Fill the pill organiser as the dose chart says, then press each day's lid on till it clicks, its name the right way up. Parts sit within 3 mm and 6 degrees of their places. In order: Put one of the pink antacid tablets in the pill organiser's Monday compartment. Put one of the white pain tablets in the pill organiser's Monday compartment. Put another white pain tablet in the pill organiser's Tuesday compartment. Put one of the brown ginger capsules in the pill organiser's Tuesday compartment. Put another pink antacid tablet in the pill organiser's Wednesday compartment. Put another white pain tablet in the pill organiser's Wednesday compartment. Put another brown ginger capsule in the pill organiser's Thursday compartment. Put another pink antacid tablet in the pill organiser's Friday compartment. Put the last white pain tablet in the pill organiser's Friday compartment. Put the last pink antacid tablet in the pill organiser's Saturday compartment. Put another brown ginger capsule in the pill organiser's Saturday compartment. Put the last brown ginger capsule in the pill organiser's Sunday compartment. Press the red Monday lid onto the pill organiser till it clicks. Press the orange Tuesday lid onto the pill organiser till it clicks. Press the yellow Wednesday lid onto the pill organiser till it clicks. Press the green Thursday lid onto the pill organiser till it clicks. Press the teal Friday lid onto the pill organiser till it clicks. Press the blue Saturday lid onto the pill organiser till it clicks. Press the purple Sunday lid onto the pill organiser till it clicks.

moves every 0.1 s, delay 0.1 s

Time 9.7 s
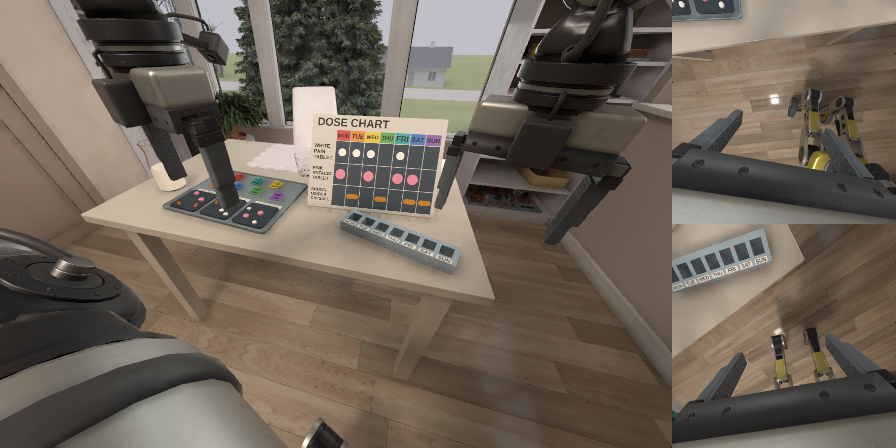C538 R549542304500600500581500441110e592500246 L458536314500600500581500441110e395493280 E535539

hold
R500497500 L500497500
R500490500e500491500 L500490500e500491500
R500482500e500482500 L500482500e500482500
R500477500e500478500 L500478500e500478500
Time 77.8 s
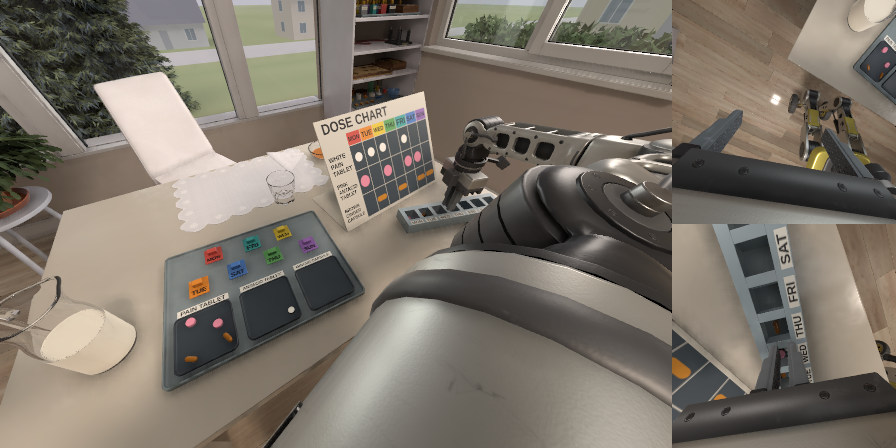C545 R580606368500600500522500402027e604537301 L409533198500600500568500573110e435490132 E452546

R452497473e501501498
R452498473e498500504
R452499473499501500500e496499509
R452500473e494499513
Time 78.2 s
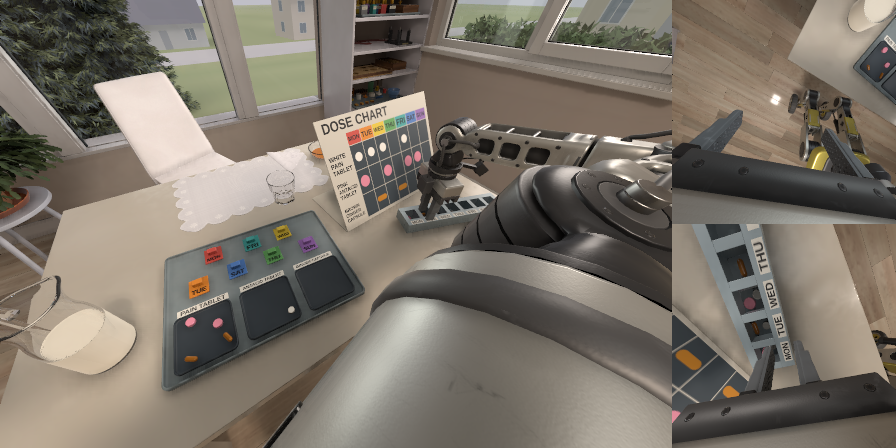C545 R558604357500600500521500402028e603537303 L409533198500600500568500573110e435490132 E452546

R453500474500501501500
R453500473500501501500
R452501473
R452501473499501500500
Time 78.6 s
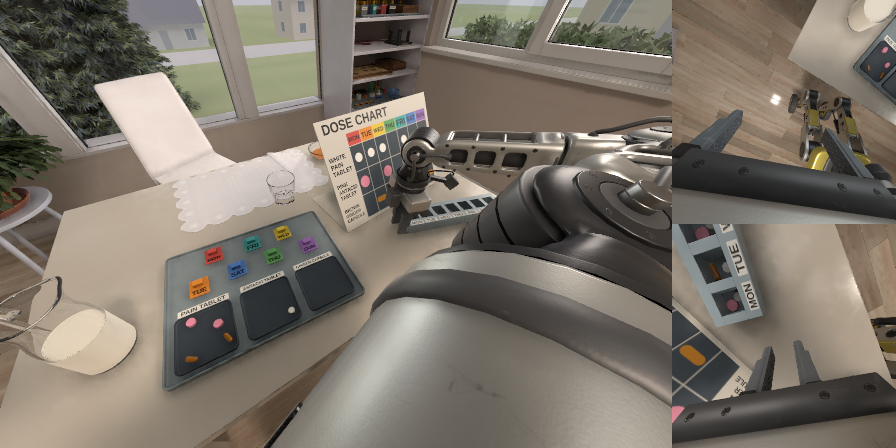C545 R537605345500600500519500402028e597535313 L409534198500600500568500573110e435490132 E452546

R453500473
R453499473500502501500
R452500473
R452500474
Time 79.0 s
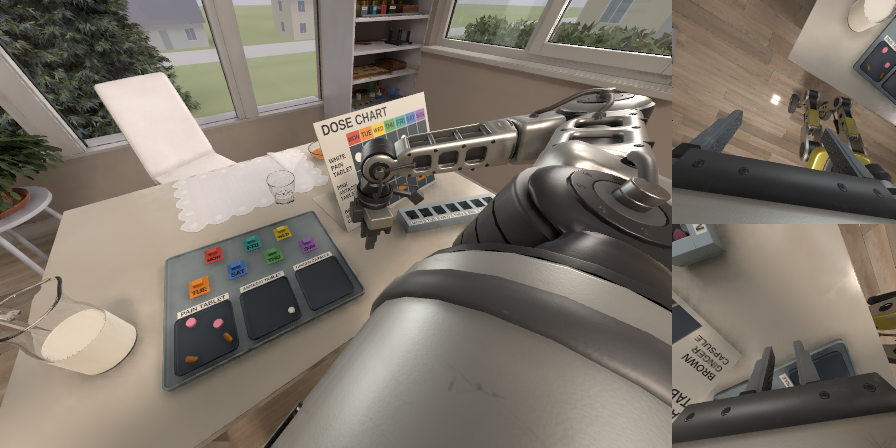C545 R515605333500600500518500402028e582531330 L409534198500600500568500573110e435490132 E452546

R452500474500501500500e444489533 Le501500500
R453500473e439489529
R452499474e436492522
R452500473499501501500e436494515
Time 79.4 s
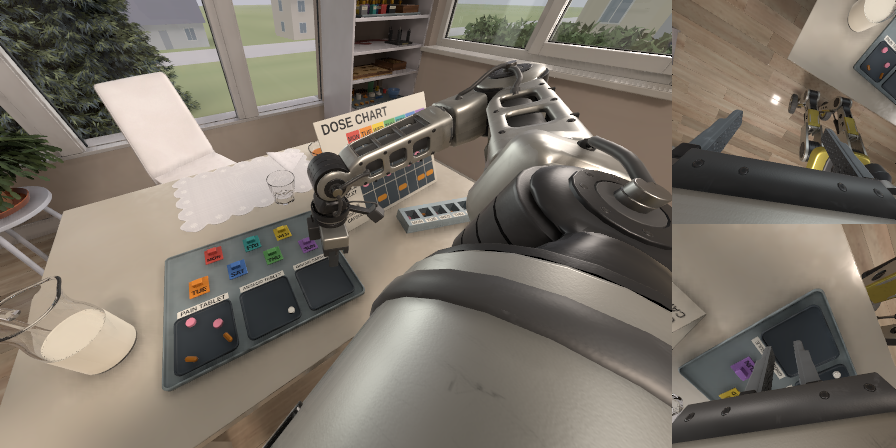C545 R494605322501600500517500401028e555526343 L409534198500600500568500573110e435490132 E452546

R452500473
R452500473500501501500
R453501473500501500500
R453501473500501500500
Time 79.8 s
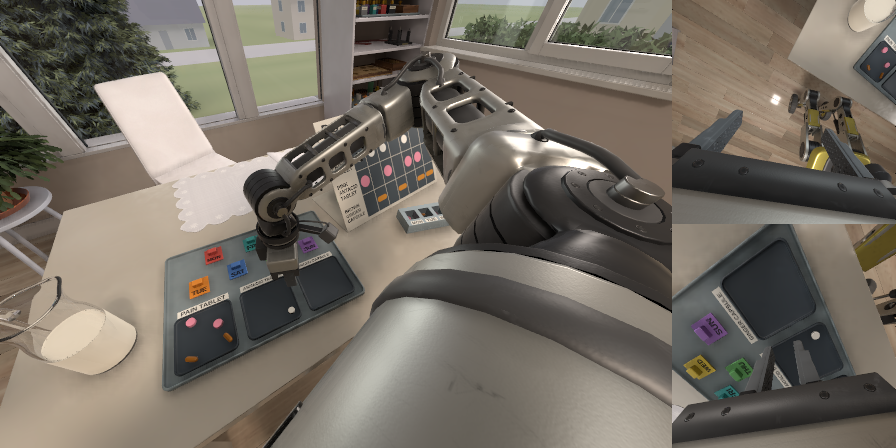C545 R472605310500600500515500401028e527526345 L409534198500600500568500573110e435490132 E452546

R452502473e444501487
R453503473
R456506475500501501500
R461509478
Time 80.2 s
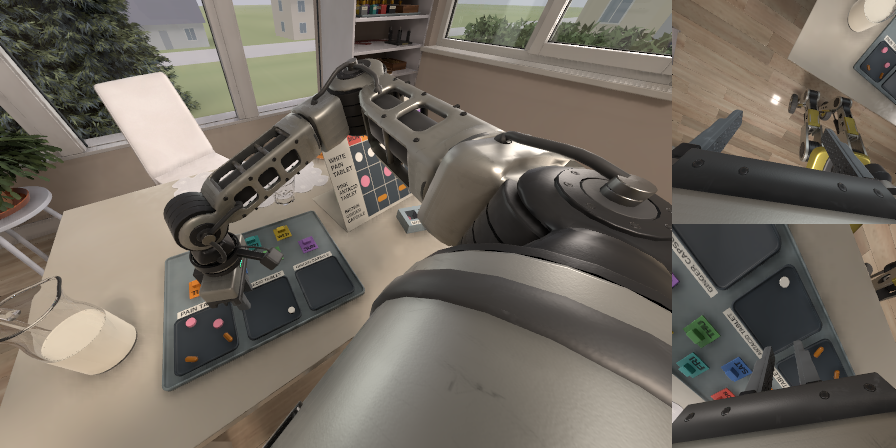C545 R451606299501600500514500401028e503528338 L409534198500600500568500573110e435490132 E452546

R474513486
R487515493
R496511498
R499506500
